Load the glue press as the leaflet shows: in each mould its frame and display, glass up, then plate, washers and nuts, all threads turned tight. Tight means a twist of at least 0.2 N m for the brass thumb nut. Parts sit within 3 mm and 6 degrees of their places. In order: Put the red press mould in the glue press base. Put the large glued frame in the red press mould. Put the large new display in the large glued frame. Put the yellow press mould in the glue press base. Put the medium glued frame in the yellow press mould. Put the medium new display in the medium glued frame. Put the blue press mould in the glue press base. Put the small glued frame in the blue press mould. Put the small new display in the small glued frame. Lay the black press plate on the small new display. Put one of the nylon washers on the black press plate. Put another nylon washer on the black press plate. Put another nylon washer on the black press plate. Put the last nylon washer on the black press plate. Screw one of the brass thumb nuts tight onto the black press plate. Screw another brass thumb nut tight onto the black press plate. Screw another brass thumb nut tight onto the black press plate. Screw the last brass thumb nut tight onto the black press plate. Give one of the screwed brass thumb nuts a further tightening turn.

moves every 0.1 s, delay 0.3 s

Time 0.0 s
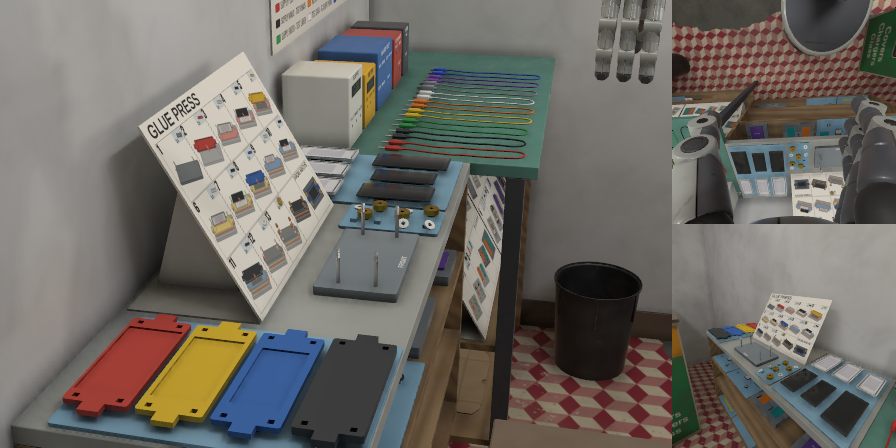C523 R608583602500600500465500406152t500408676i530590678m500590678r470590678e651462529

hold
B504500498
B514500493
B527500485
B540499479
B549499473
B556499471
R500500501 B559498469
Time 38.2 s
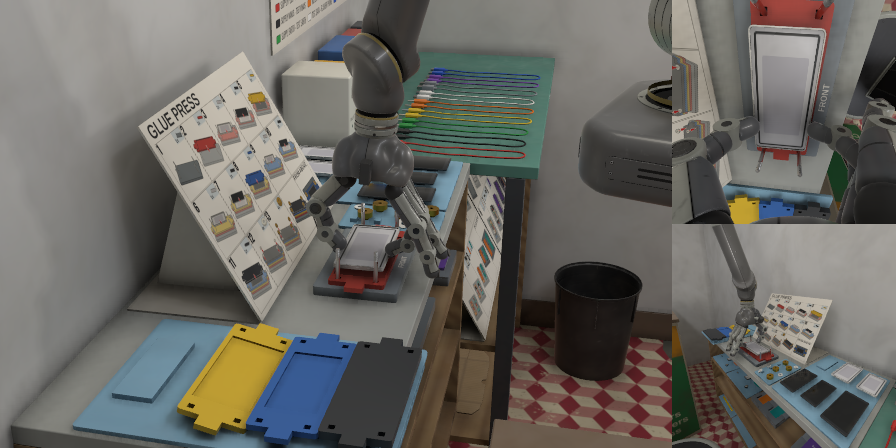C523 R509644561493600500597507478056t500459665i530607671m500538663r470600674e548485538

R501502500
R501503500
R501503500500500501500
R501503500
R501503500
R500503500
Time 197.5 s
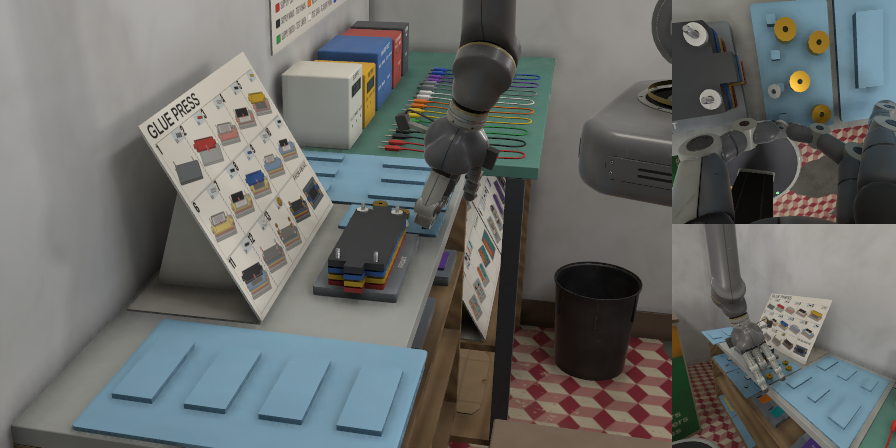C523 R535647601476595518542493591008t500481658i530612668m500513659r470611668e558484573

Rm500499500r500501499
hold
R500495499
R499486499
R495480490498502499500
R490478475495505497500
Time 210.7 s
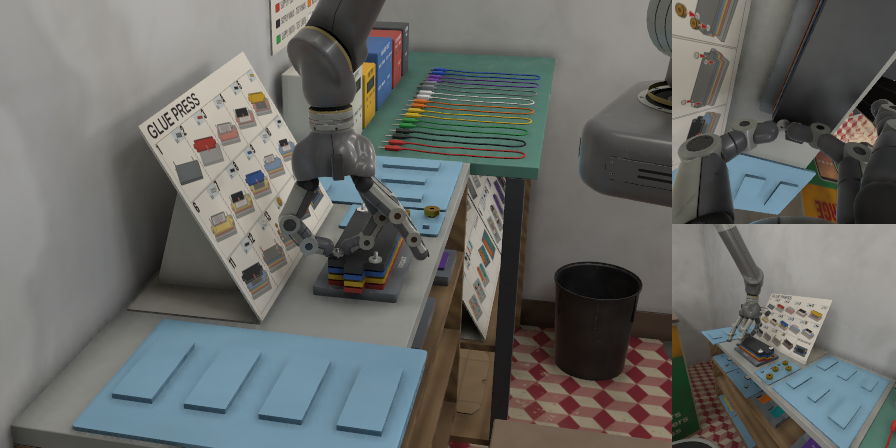C523 R498640549505600491599496511009t500481658i530609668m500514661r470610668e544489529

Ri500501500m500497498
R500499500t500501500m500499500
R500498500t500499500i500499500m500501500
R501497500t500497500i500499500m500502500
R503491500501500500500t500496500m500504500
R504484499502500501500t500494500i500505497m500508500r500504497
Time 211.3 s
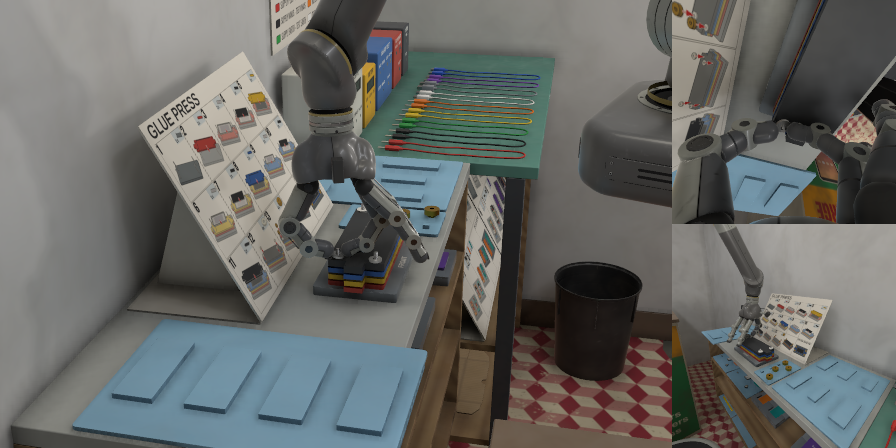C523 R498640549504600491599496511009t500481658i530611668m500514661r470610668e544489529

R506479498505500503500t500497500i500509494r500509494
R506479498507500504500t500498500i500511492m500504499r500511492
R504487498505500502500i500509493r500510493
Ri500507495r500506495
R499501500501500500500r500503497
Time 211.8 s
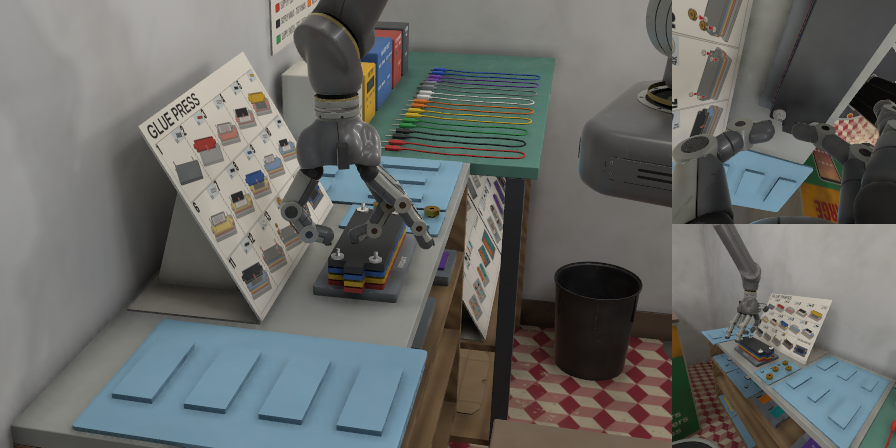C523 R500634549502600495599498511021t500476658i530613665m500521661r470613665e550484526

Ri500502498
Rr500502499
Rt500500501i500501499
R500500501t500492508i500503497m500508507
Rt500473519i500503497m500529518
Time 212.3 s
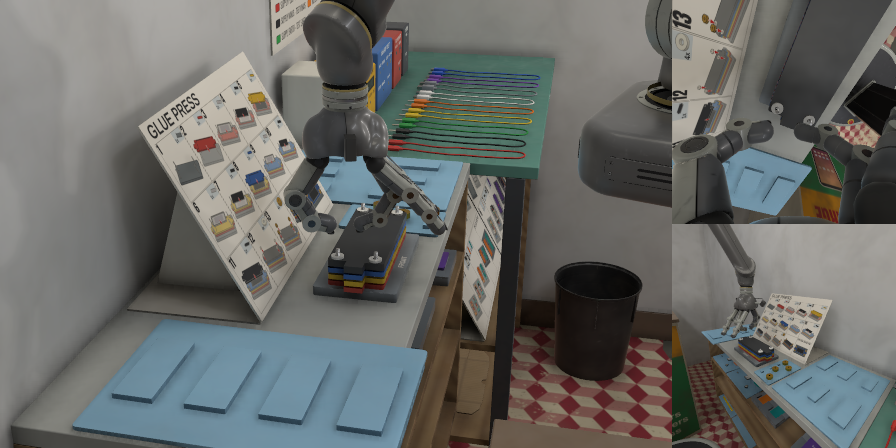C523 R501631548500600500599500511023t500476658i530624657m500522660r470623658e554482522

Rt500448520i500504496m500547519
Rt500443510i500503497m500553510
Rt500460501i500503497
Rt500479497m500522497
Rt500489497i500503497m500511498
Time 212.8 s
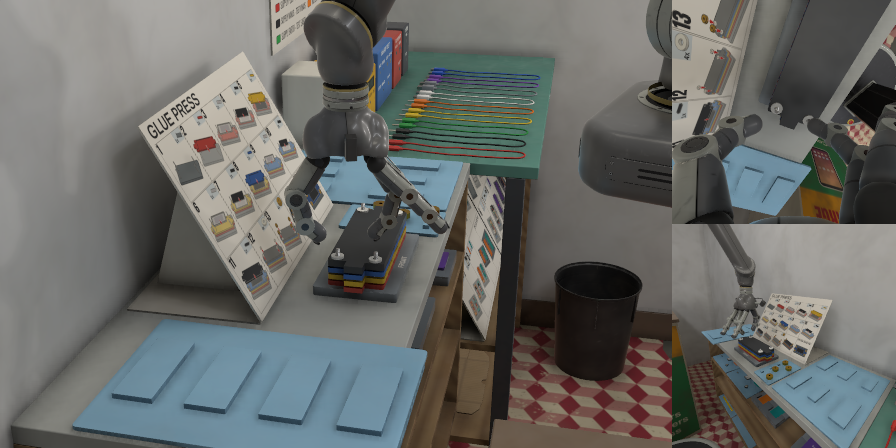C523 R501631548500600500599500511074t500452676i530620661m500549678r470625657e554482522

Ri500503497
R500499501t500501499i500506495m500496500
R503494506t500510499m500488500
R507489512500498500500t500511500m500488500
R511491518500491500500t500510499i500503497m500490499
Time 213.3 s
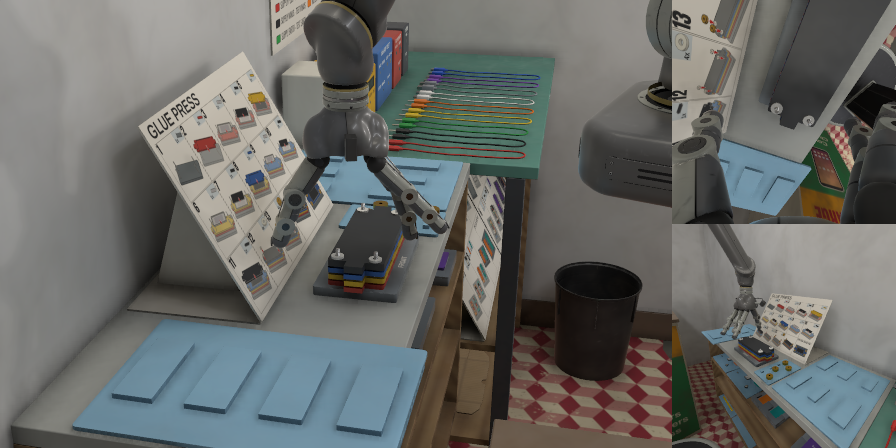C523 R501631548500600500599500511152t500409676i530618663m500590678r470625657e554482522

R513495523500482500500t500508500m500489500
R515498530500473500500t500507500m500489500
R519499535500466499500t500506500m500488500
R520499537500460499500t500507500m500489500
R520499537500457500500t500507499m500488500
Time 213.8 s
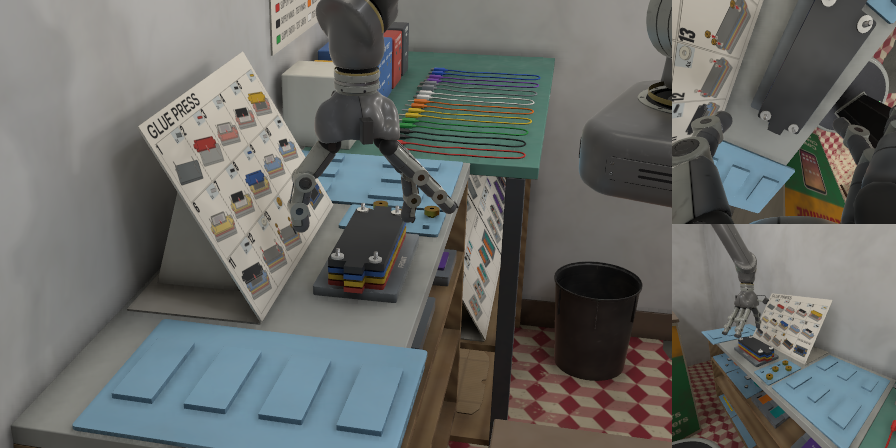C523 R505627556500600500597500526127t500422676i530624658m500573678r470625657e558478528

R520500537500456500500t500508499m500488500
R520500536500455500500t500508500m500488500
R519500535500455500500t500509500m500488500
R518499534500455500500t500509500m500488500
R519500534500456499500t500510500m500488500
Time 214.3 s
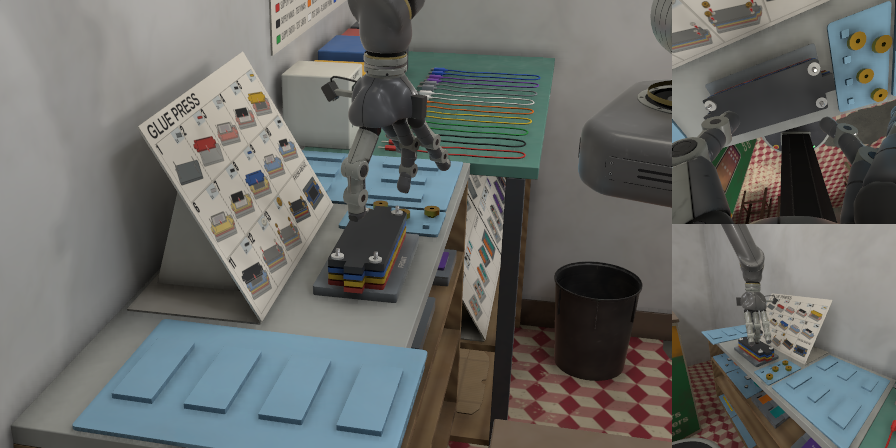C523 R516627576500600500551500586099t500432676i530625657m500555678r470625657e562475547

R519500535500456499500t500510500m500488500
R519501536500456500500t500510500m500488500
R520503537500458500500t500511500m500495500
R519508535500461500500t500511500m500495500e513506532
R517514531500465500500t500512500m500496500e509509532
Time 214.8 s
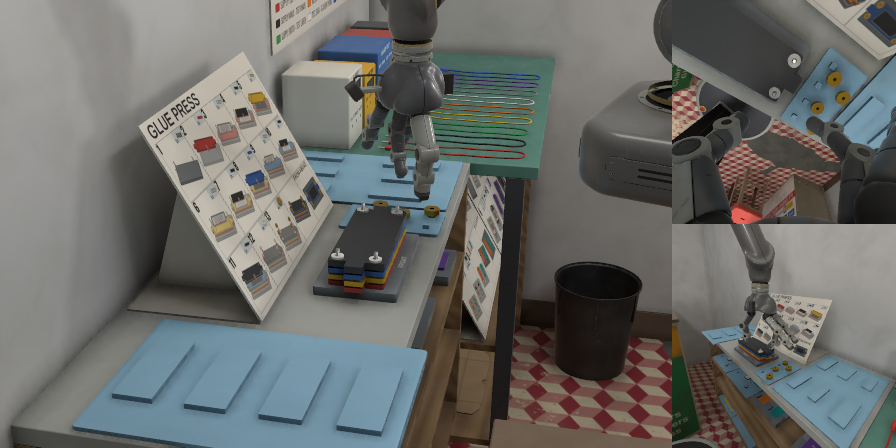C523 R527627595500600500465500594069t500445676i530625657m500537678r470625657e569474564

R512519522501473500500t500512500e502512527
R506522511501481500500t500512500
R503522504500490500500t500502499m500496499
R501519501t500507498i500496504m500488496r500497503
R501511501t500502500i500501500m500499500r500500499
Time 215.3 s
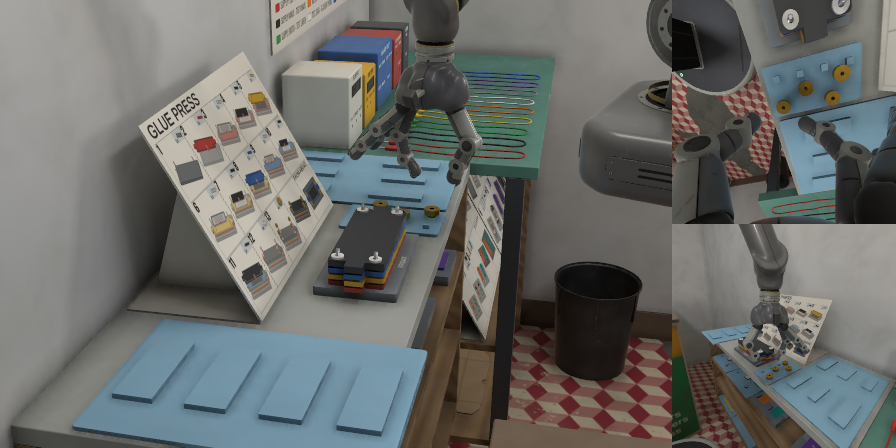C523 R536633613500600500413500549044t500460676i530625657m500528678r470625657e575478581

R500503500t500508499i500497502m500493498r500499501
Rt500501501i500501499m500507502r500502498
Rt500502500i500503498
R500501500i500505496
R500508499t500501500r500503498
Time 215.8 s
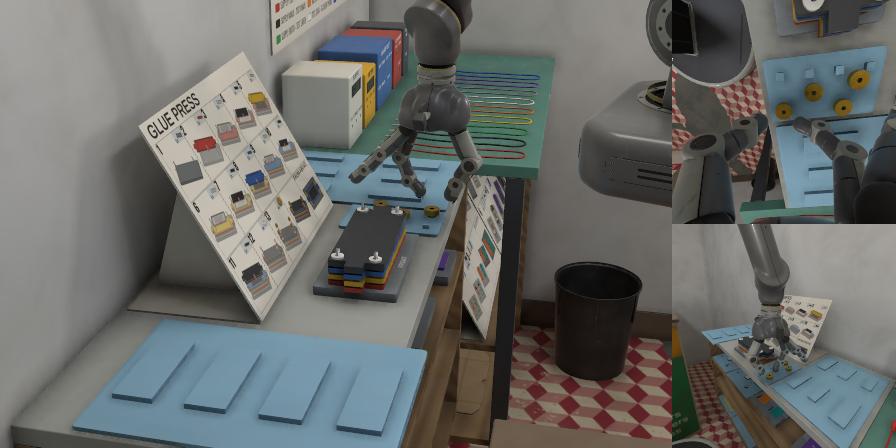C523 R537641614500600500409500541030t500469675i530623659m500522677r470623658e572483587

R499515498501500500500
R499517499r500502498
R500514500
R500507500
R500502500
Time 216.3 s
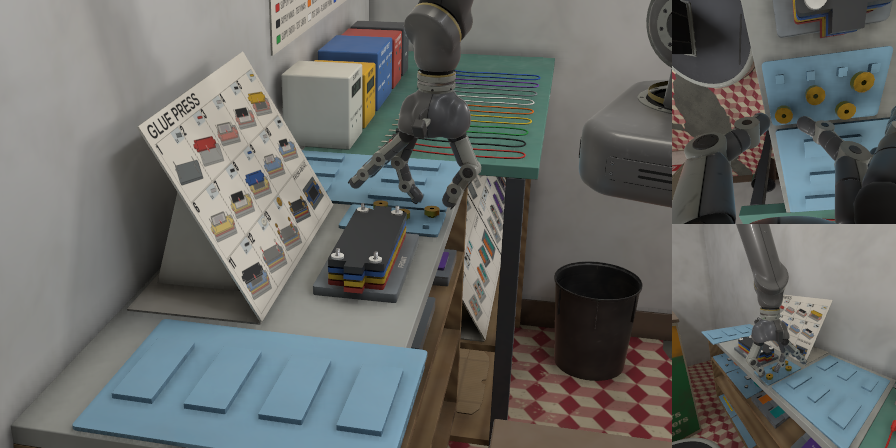C523 R537644614500600500409500541033t500470676i530625657m500527678r470624658e569485588

hold
hold
Rt500504500m500496500
hold
Rt500504500
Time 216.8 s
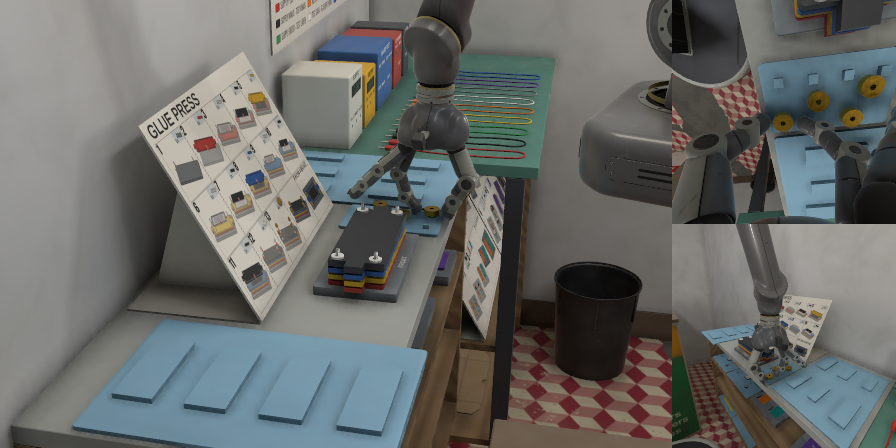C523 R537648614500600501409500541033t500471676i530625657m500527678r470625657e567487589

Rt500504500m500495500
Rt500504500
Rt500504500m500495500
Rt500503500m500495500
Rt500501500m500497499
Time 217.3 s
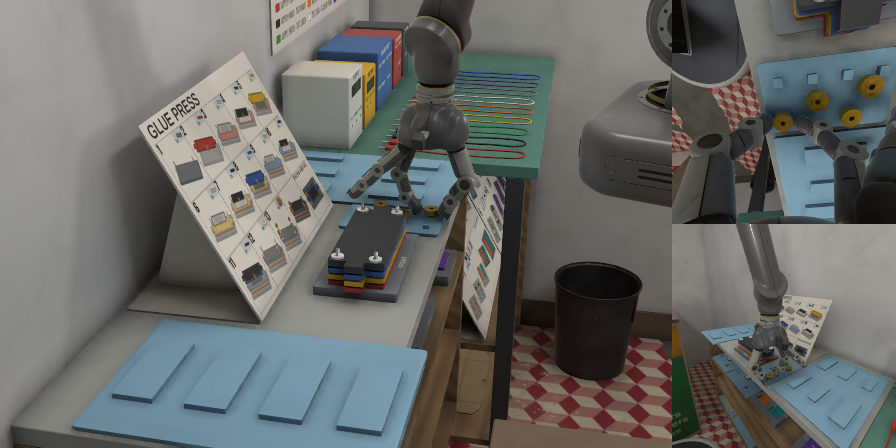C523 R537648614500600501409499541026t500475676i530625657m500525678r470625657e567487589

Rt500505498i500497503m500489496r500496503
Rt500510496i500493506m500482493r500493506
Rt500513495i500493506m500479492r500493506
Rt500513495i500492506r500492506
R500495500t500513495i500492506r500492506
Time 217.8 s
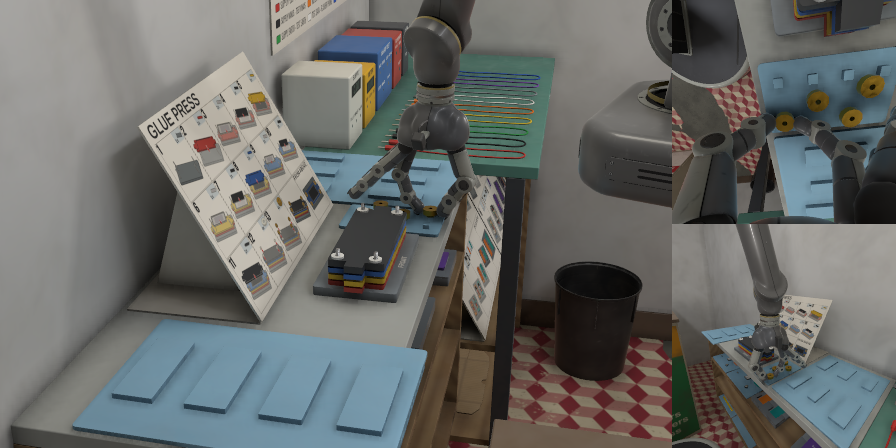C523 R537648614500600501409499541020t500478675i530624658m500521677r470622659e567487589

R500486500i500492506r500492506
R499482499500496500500i500492505r500492505
R499485498500487500500i500492505r500492505
R498488496500478500500i500493504r500492505
R496488493500469499500i500492504r500492505
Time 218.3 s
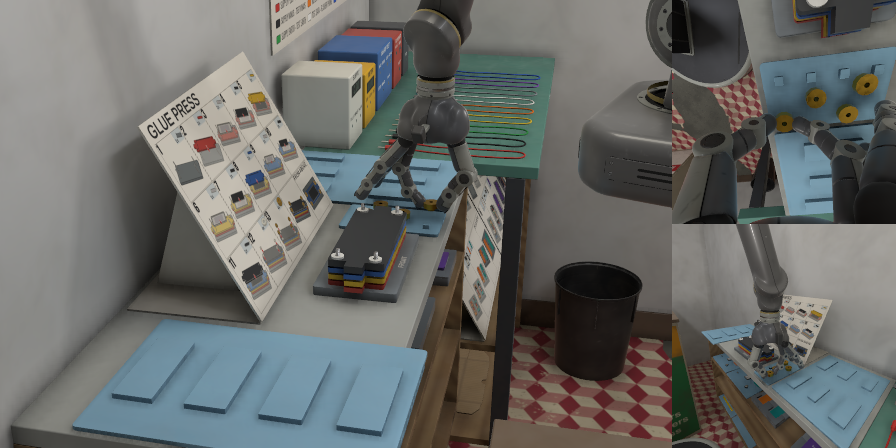C523 R537644614500600501408500540018t500479675i530611668m500520677r470611668e569485588

R495488491500461499500
R493489489499456500500i500494503
R493491489499455500500i500494503r500499500
R493492488500454499500
R492493487500453500500
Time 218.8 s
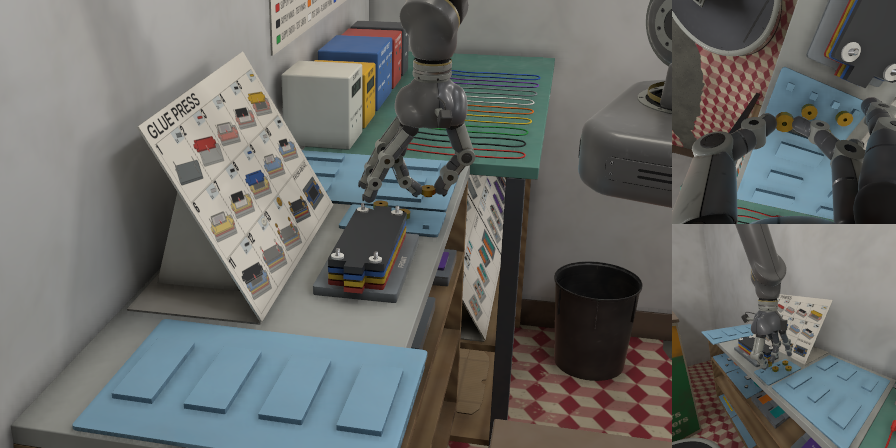C523 R535637610500600501401500483018t500479675i530600674m500520677r470600675e575481586

R493494487500454500500r500497501
R493495488500454500500
R492496487500453499500
R492496487500453499500
R492496486499454500500
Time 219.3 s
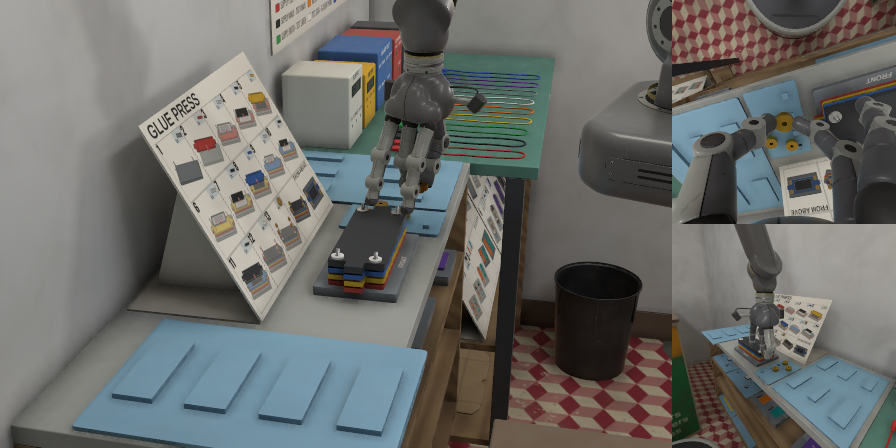C523 R531633603500600501453501412018t500479675i530595676m500520677r470597675e581480588

R492496486499456500500
R492496486500459500500
R492496487500465500500
R493497489500474500500
R494499490499484500500
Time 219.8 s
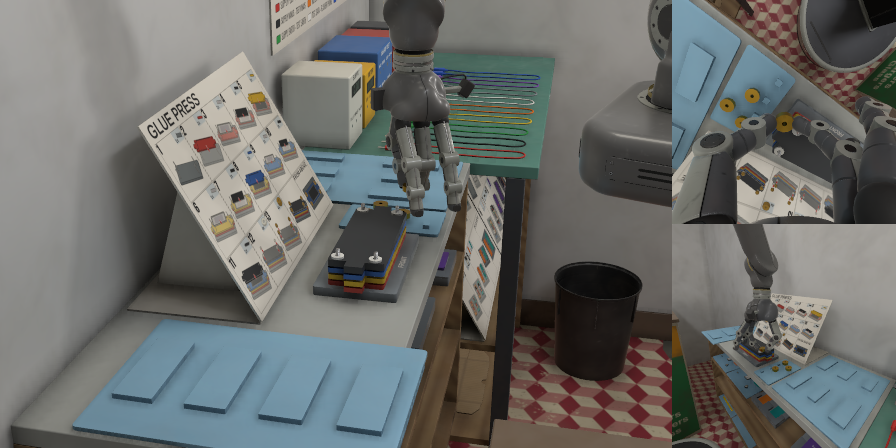C523 R526630595500600500539500408018t500479675i530595676m500520677r470596676e583481592

R493503488
R493505489500499500500
hold
hold
hold
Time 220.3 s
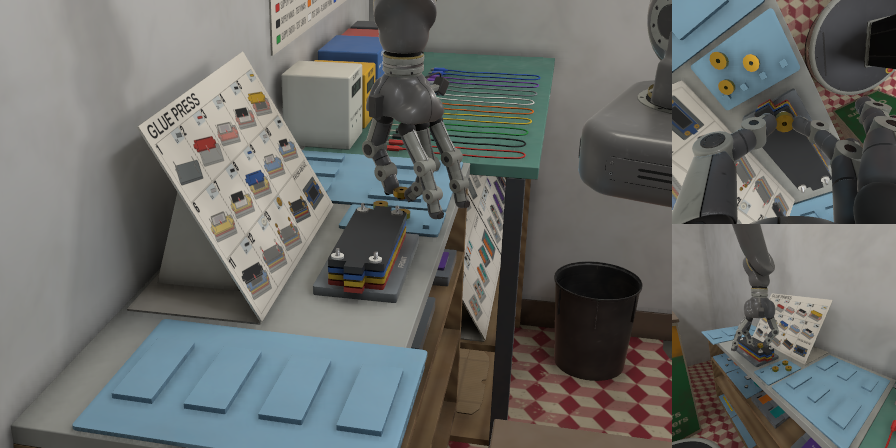C523 R522630589500600500569500427018t500479675i530595676m500520677r470596676e582482593

hold
R499501499
R499502499
R499502500
R500502500
